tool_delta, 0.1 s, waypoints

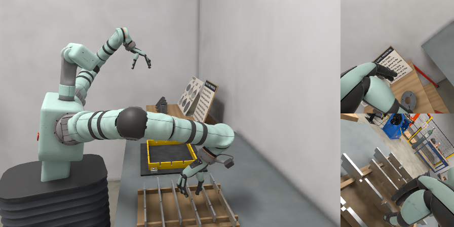R 62 471 734, 0 100 0, -98 0 -19, 24, tips 13 20 105, 18 56 106, 4 57 105. L -168 137 1492, 0 100 0, -93 0 -37, 81, tips 13 10 103, 18 -89 104, 3 -90 105. Base. Camera 529, 0 27 96, 100 2 0

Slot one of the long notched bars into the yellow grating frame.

R500500512500500501497t500503498i500497499m500499500 L500500500500500500500 B500500500
